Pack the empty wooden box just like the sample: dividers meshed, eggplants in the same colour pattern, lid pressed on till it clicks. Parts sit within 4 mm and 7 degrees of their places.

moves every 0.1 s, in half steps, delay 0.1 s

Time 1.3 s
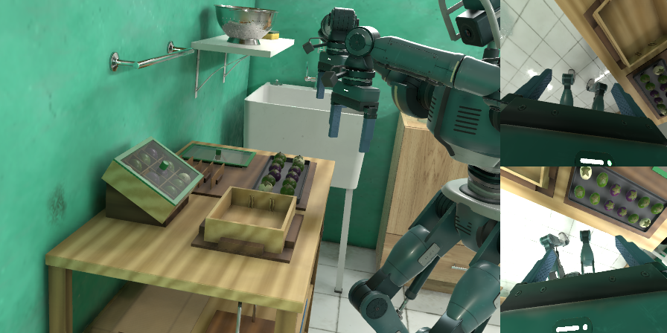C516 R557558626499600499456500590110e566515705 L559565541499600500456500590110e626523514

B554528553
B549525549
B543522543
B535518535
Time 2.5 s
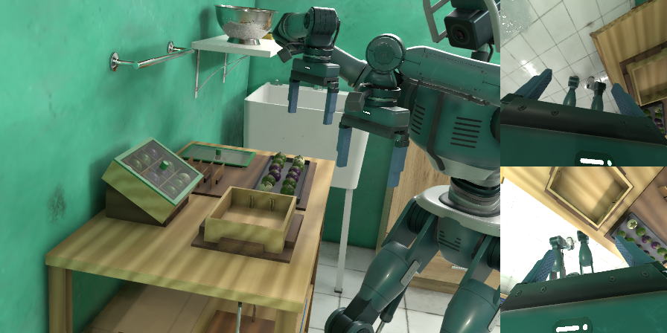C516 R540558574499600499438500578110e528515647 L560565491499600500437500578110e632523475

hold
R487510509500512500460 L501500499
R472518520500526500460 L503500497
R462524527500536500460 L507500496
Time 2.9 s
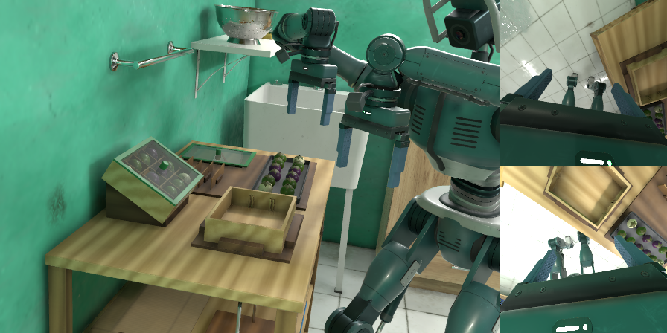C516 R539559574499600499440500580108e528516647 L560565491499600500437500578110e632523475

R459526527500538500460 L512500492
R458528528500540500460 L513500491
R458528531500540500460 L513500491
R458528531500538500460 L512500492
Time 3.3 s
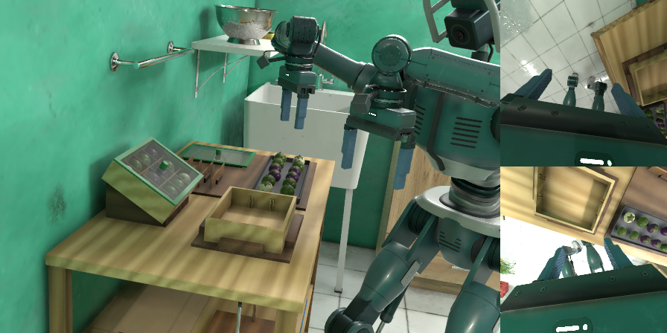C516 R530564580500600499464501593072e528521654 L562565489499600500437500578110e634524474

R459528530501538501460 L512500492
R462528530501540501500e507514529 L513500491
R462530533500540500500 L513500491
R462528533500538500500 L513500491
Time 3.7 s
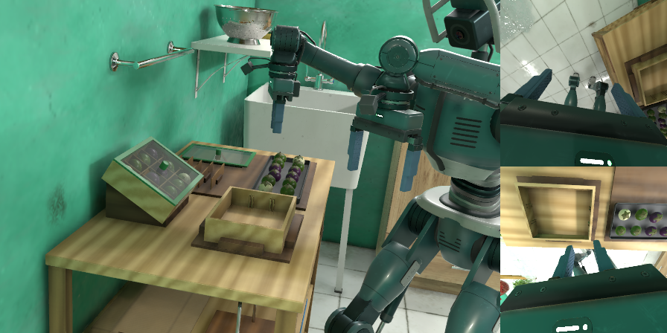C516 R522570586500600500492500600036e529525660 L564565487499600500437500578110e636524472

R463530534500538500500 L512500492
R466530534500538500500 L512500492
R469530537501540501500 L512500492
R470530539501540501500 L513500491
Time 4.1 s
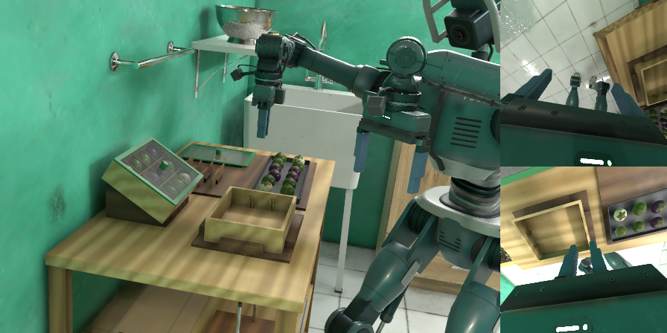C516 R514576594500600499521501598023e531530666 L567565486499600500437500578110e639524471

R472530540500538500500 L513500491
R473532541500538500500 L513500491
R477532543500540500500 L512500492
R480532543501540501500 L512500492
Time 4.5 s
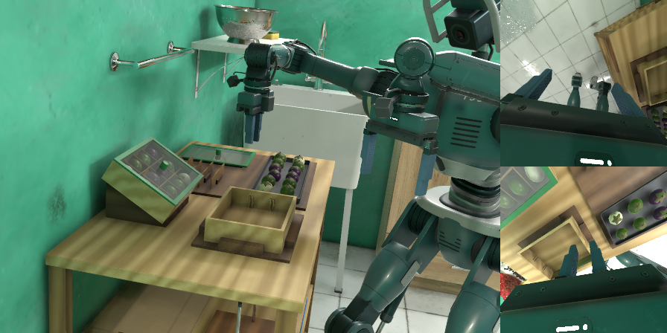C516 R508584603500600500551500586023e533535672 L570565484499600500437500578110e642525470

R483530543501538501500 L513500491
R487530545500538500500 L513500491
R490532548500540500500 L512500492
R491532549500540500500 L512498492
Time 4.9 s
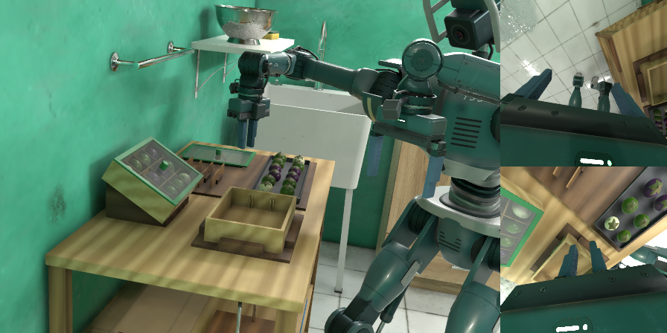C516 R504591613500600500573500568023e537540678 L573565482499600500437500578110e645525469

R488530549500540500500 L513500491
R484528548501538501500 L513500491
R480528546501538501500 L513500491
R476526544500538500500 L512500492
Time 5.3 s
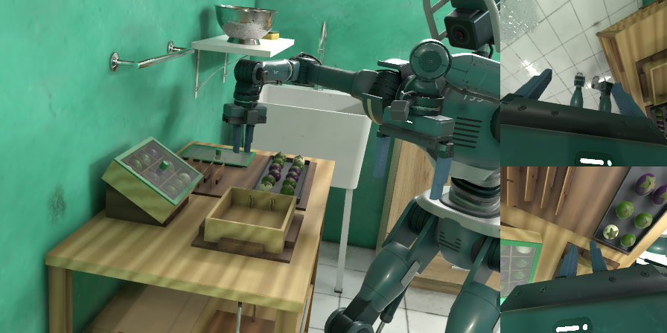C516 R502597623500600500590500544023e542545684 L575565480499600500437500578110e647525468

R472524543500540500500 L512500492
R466522540500540500500 L512500492
R463520537500538500500 L513500491
R460518537500538500500 L513500491
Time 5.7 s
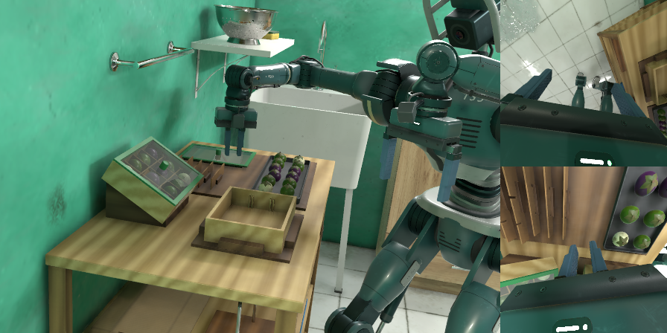C516 R496601631500600500598500520023e545548687 L577565478499600499437500578110e650526467

R456516535501540501500 L513500491
R452514534501538501500 L512500492
R446514533501534501500 L512500492
R434516537500520500500 L512500492
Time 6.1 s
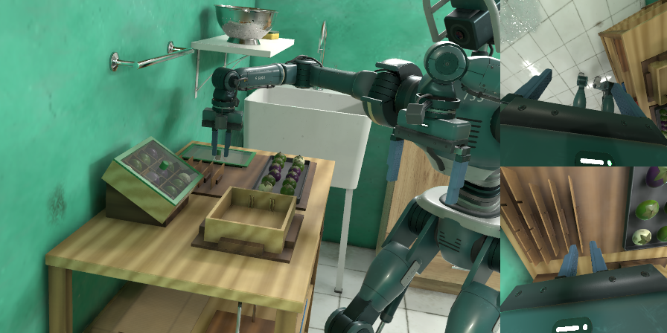C516 R486605639500600500599500488023e544547686 L580565476499600499437500578110e653526466

R421516538 L513500491
R424512535 L512500489
R435510527 L510500490
R450506519500500503500e474486467 L509500495
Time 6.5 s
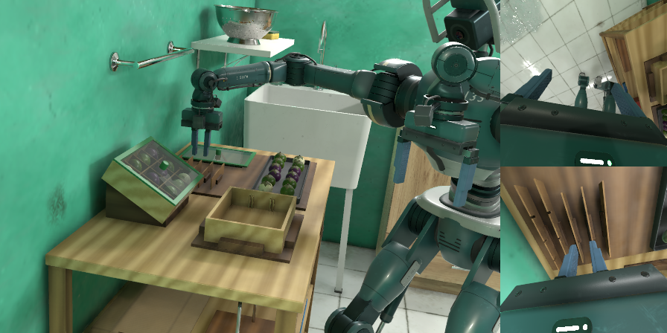C516 R471608647501600500598499482023e538545679 L583565474499600499437500578110e655527465

R463506516 L507500496
R480500508
R494502503
hold
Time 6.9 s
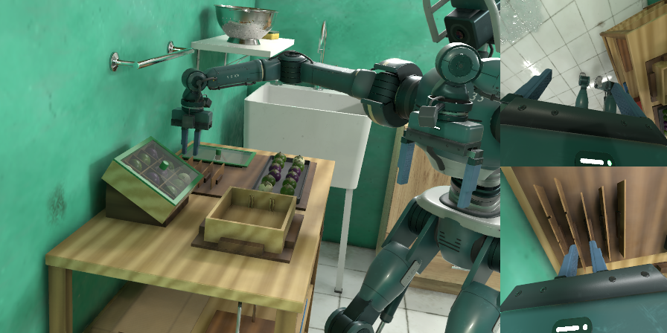C516 R464609649500600500598500482023e534543674 L584565473499600499437500578110e657527465

R500500500
R499502501
R488518505
R478536509500498500500
R478548509
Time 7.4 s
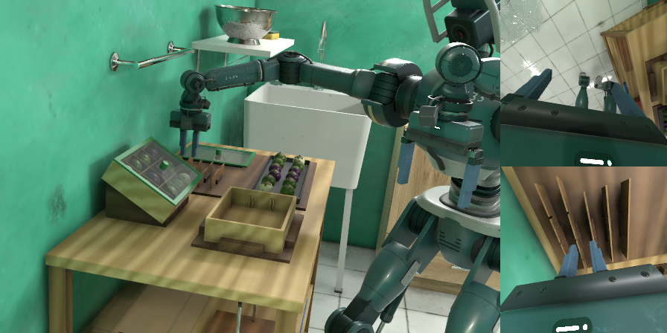C516 R463611650500600500598500482023e533543673 L584565473499600499437500578110e657527465

R483552505
R491544503
R496534501
R500518500
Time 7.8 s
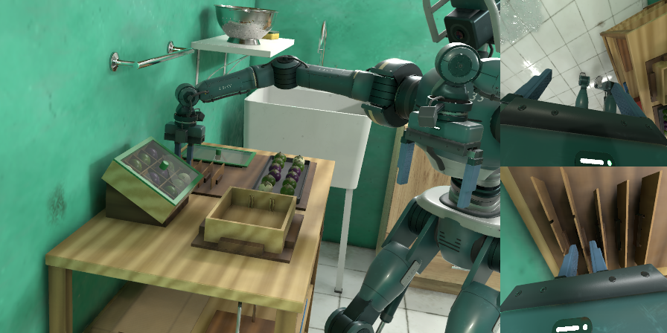C516 R460622651500600500599500483023e530546668 L584565473499600499437500578110e657527465

hold
hold
hold
R500500500500500500477
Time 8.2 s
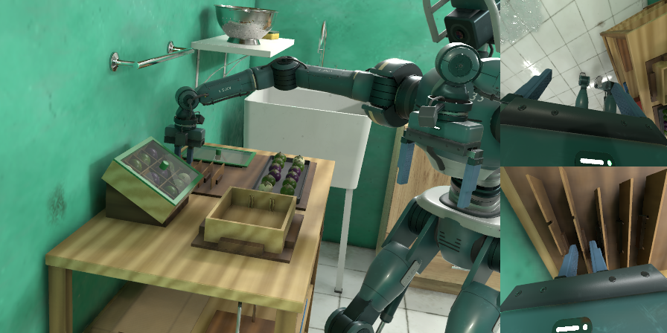C516 R460623651500600500599500483023e529546667 L584565473499600499437500578110e657527465

hold
hold
hold
R500496500
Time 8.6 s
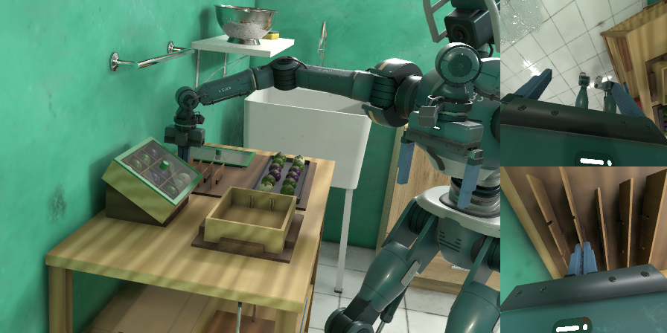C516 R460623651500600500599500483003e529546667 L584565473499600499437500578110e657527465

R500476500
R501452499
R519432491
R540428484
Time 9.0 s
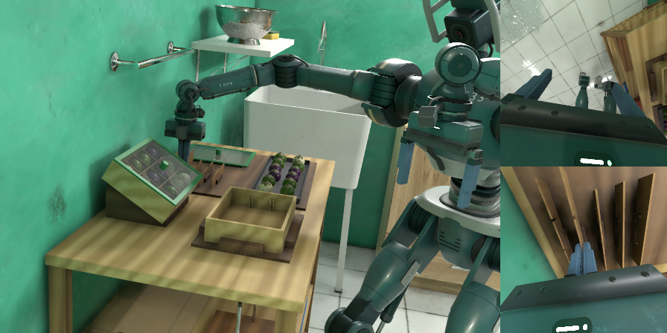C516 R460616651500600500599500483002e530545669 L584565473500600499437500578110e657527465

R570446473500502500500
R592472464
R602488457500504497500
R602492451500506497500
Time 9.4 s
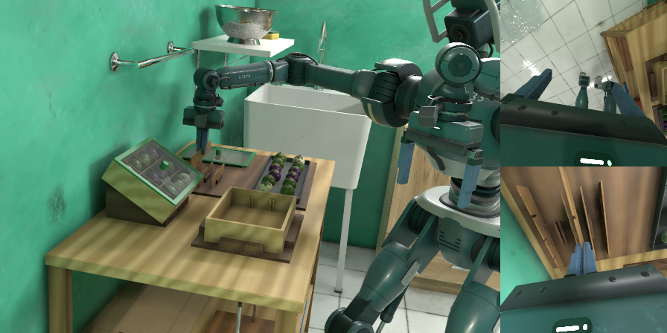C516 R473607646499600500598501482002e539545681 L584565473500600500437500578110e657527465

R597494443499508499500
R592494431499508499500
R582494421500506497500
R574496412500506497500
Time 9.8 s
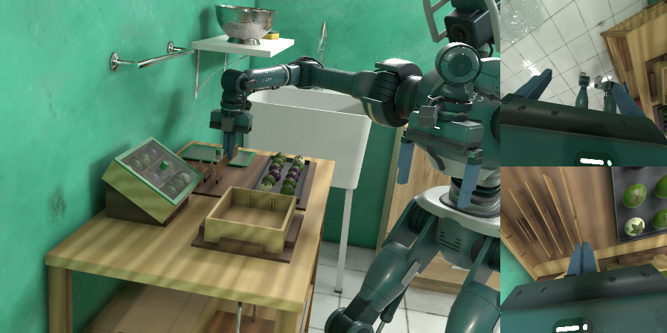C516 R493605634498600500597501478002e546548687 L584565473500600500437500578110e657527465

R563498403500506497500
R556498399499508499500e456470453 Le500502500
R548498396499508499500 Le501494501
R541496394500506500500
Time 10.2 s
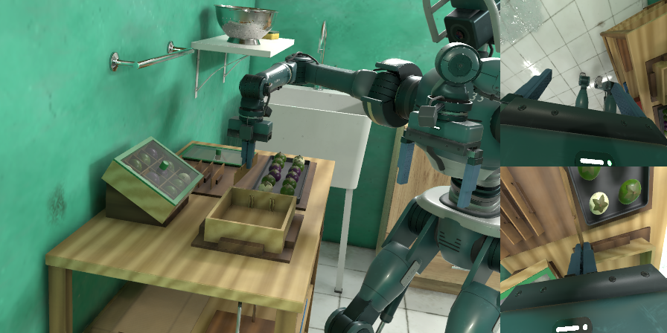C516 R508604611499600500596501472002e539544681 L584565473500600499437500578110e657527465

R538500394499506499500
R535500394499506499500
R532498399499506499500
R529498408500506500500
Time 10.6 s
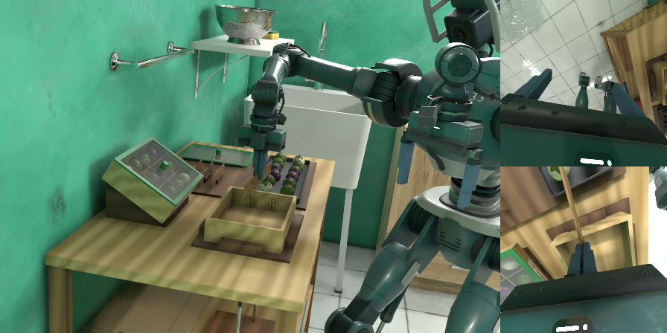C516 R514604592500600500595500468002e528536664 L584565473500600499437500578110e657526465

R527498420e477480426
R522500436499504501500e485482437
R516504452
R510508469
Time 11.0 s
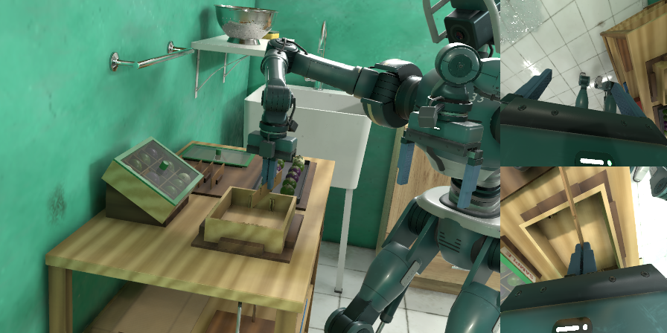C516 R520604574500600500594500465002e523532647 L584565473500600499437500578110e657527465

R505506485
hold
R500500500
hold
hold
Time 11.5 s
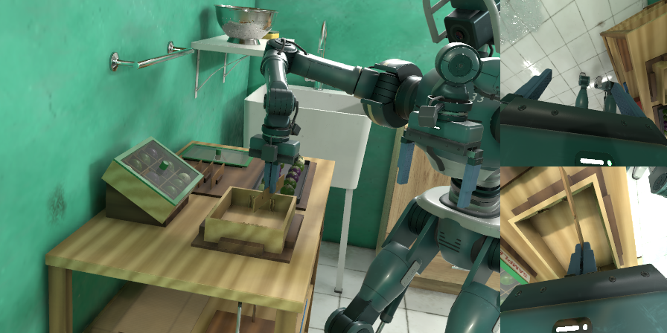C516 R521605571500600500594500465002e522532643 L584565473499600499437500578110e657527465

R500500500
R500502497
R499504493
R496504490
R496504490
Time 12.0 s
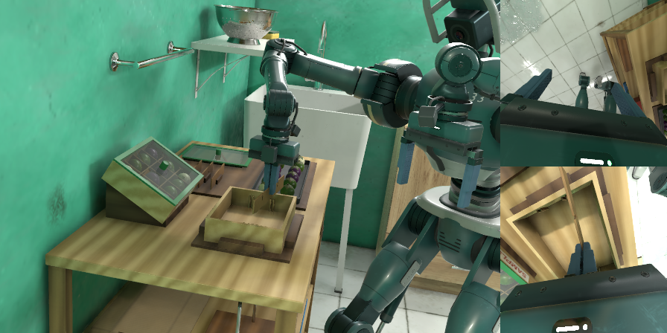C516 R521605570500600500594500465002e522532642 L584565473499600499437500578110e657527465

R496504490
R498506489
R498506489
R497506491
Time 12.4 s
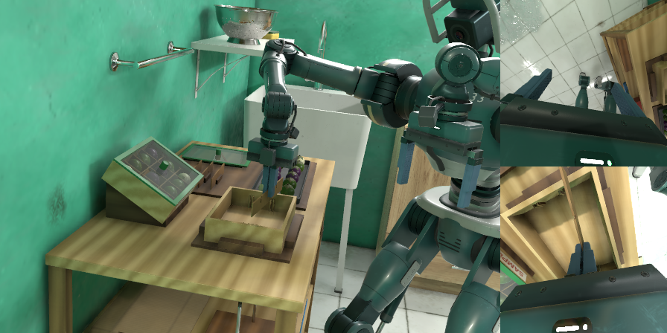C516 R520606568500600500594500465002e521533640 L584565473499600499437500578110e657527465

R496504490499502501500
R496504490
R497506491
R500508494
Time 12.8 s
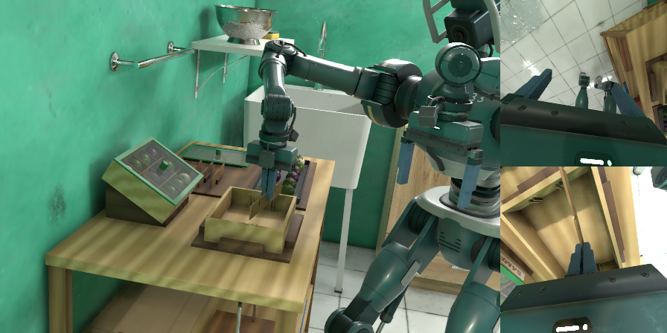C516 R519607566499600500593501464002e521533638 L584565473499600499437500578110e657527465

R500510497
R500510500500496500500
R499510501500488500500
R500508500500480500500
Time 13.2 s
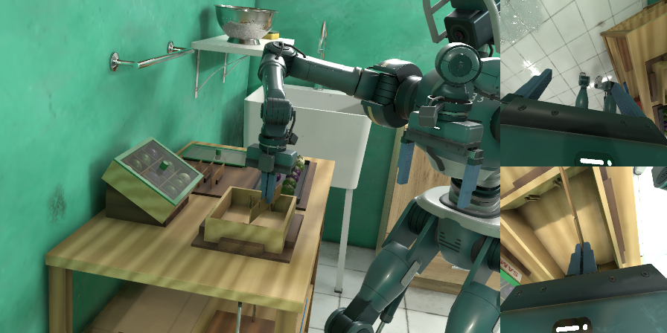C516 R519609565499600500594501466002e521534637 L584565473499600499437500578110e657527465

R500506500499476499500
R500504500499480499500
R500502500500490500500
hold
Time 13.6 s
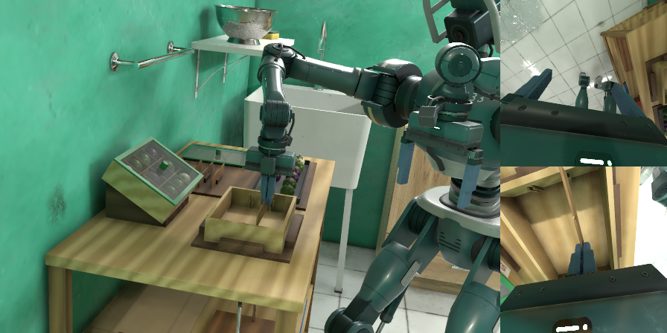C516 R519610565500600499598500479002e521535637 L584565473499600500437500578110e657527465

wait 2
R500502500500498500500
R500504500
R500508500
R500510500
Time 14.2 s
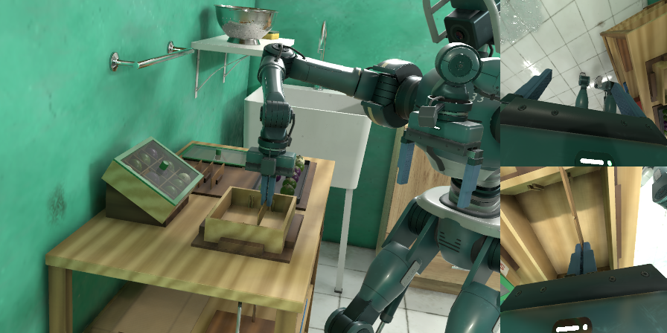C516 R519611565499600499598500481002e521535637 L584565473499600500437500578110e657527465

R500512500
R500512500
R500512500
R500510500
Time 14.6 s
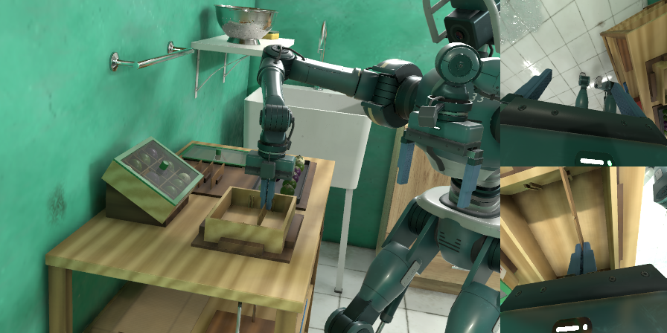C516 R519613565500600499598500481002e520536636 L584565473499600499437500578110e657527465

R500510500
R500512500
R500512500
R500512500
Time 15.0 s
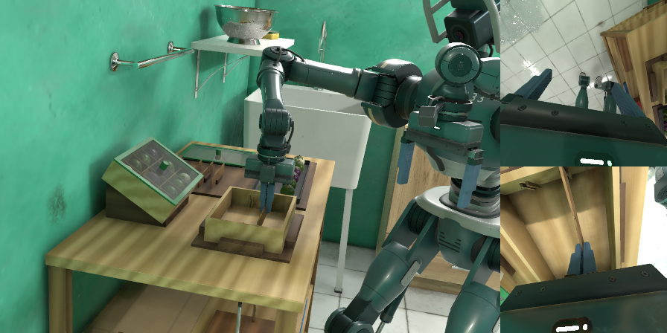C516 R519616565499600499598500481002e520537636 L584565473499600499437500578110e657527465

R500512500
R500512500
R500512500e500496494
R500512500e500496494
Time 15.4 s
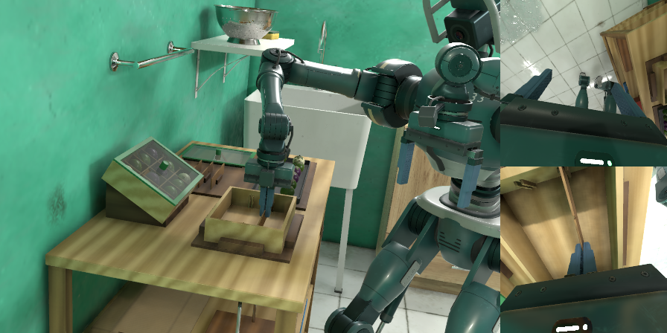C516 R519618565500600499598500481002e520538635 L584565473499600499437500578110e657527465

R500510500e499504496
R499510501e499508499
R499510501e500502500
Re500502497
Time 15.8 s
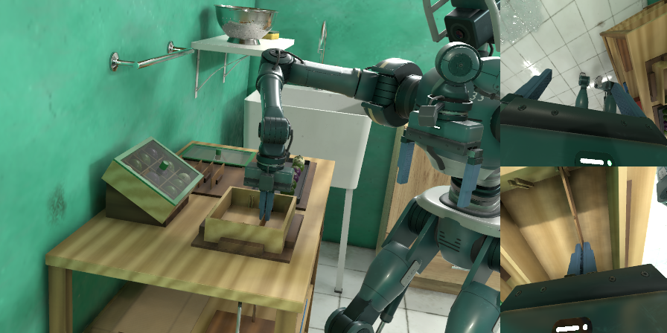C516 R519620565500600499598500481002e520538635 L584565473499600499437500578110e657526465

R500500500
hold
hold
hold
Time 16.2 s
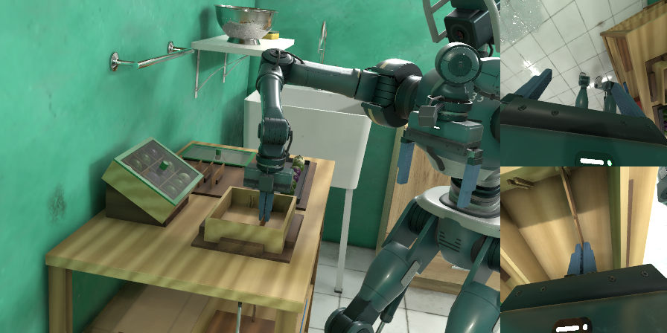C516 R519621565500600499598500481002e520538634 L584565473499600499437500578110e657526465

hold
hold
R501500501500500500520
hold
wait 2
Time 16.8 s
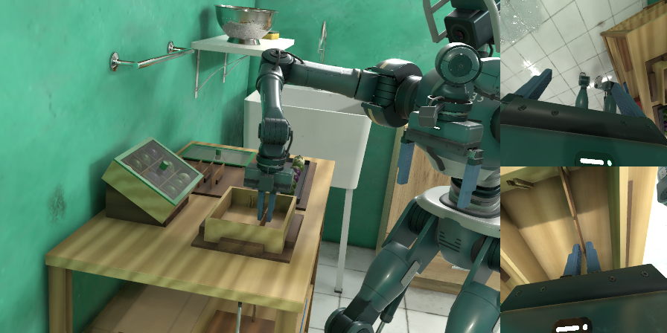C516 R519621565500600499598500481015e520538635 L584565473499600500437500578110e657526465

R500494500
R500474500
R499450501
R495426510
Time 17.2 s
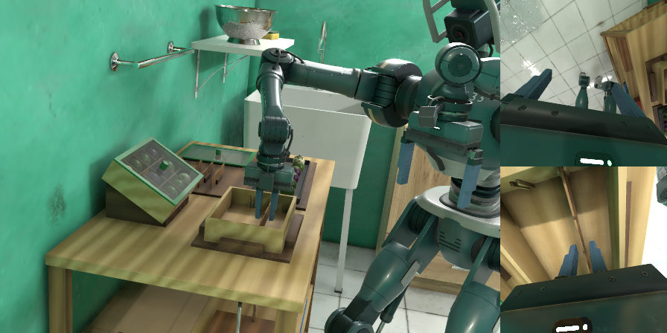C516 R519619565500600499598500481022e520538635 L584565473500600500437500578110e657526465

R491420525
R477446557
R466478587
R459498603
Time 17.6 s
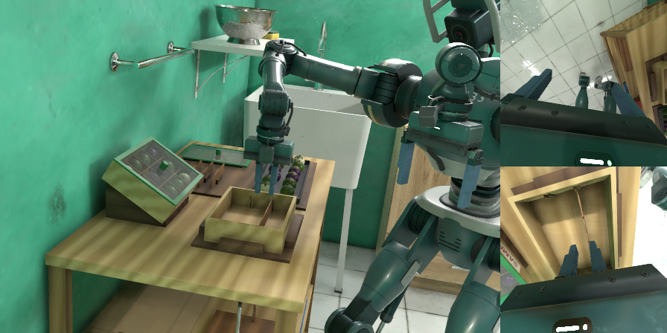C516 R517604571499600499598501481022e522533644 L584565473499600500437500578110e657526465

R459500606e532514593
R458500605503498500500
R459500603
R455500602
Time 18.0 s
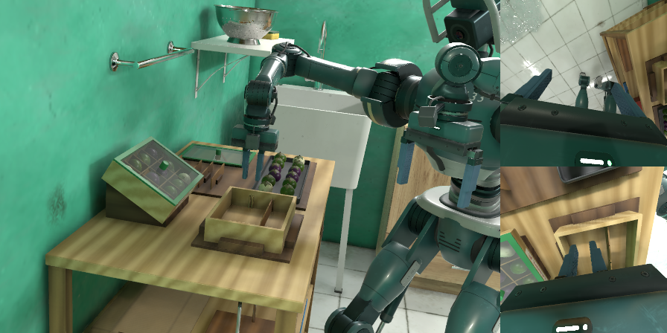C516 R510604590500600499598500481022e528537664 L584565473499600500437500578110e657527465

R450500601
R444502596
R439504593
R433504587
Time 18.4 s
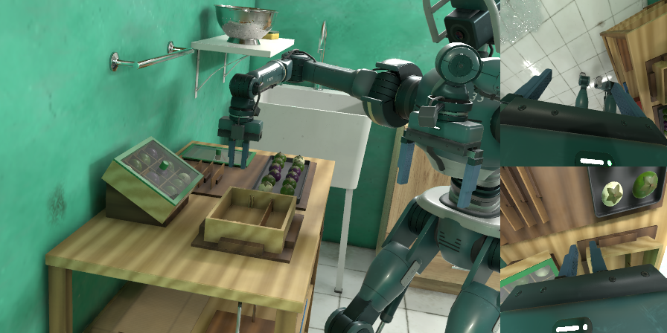C516 R500604612500600500598500482022e537543678 L584565473499600500437500578110e657527465

R426506582
R419506578500498500500
R415506571
R410508562e477484469
